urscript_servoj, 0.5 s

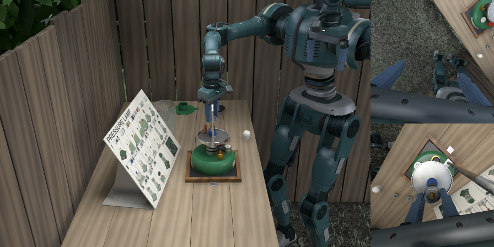R joints 90 5 -94 58 -88 87 -53, 555 -8 221, 0 -1 -100, 96 29 0, 32. L joints -8 126 37 119 -46 92 -135, 314 273 449, 0 0 -100, 0 -100 0, 110. Torso joints 468. Base. Camera 1360 1083 881, -48 -76 -45, -83 55 -4
servoj([1.5780, 0.0817, -1.6368, 1.0159, -1.5381, 1.5268, -0.9319]) # right
rq_move(180) # right
servoj([-0.1336, 2.1974, 0.6417, 2.0816, -0.8085, 1.6128, -2.3625]) # left
rq_move(0) # left
set_torso([0.468])
set_base([0.000, 0.000, 0.0000])

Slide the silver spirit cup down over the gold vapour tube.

servoj([1.5357, 0.0770, -1.6567, 1.0066, -1.5611, 1.4846, -0.9346]) # right
rq_move(203) # right
set_base([0.000, 0.000, 0.0002])
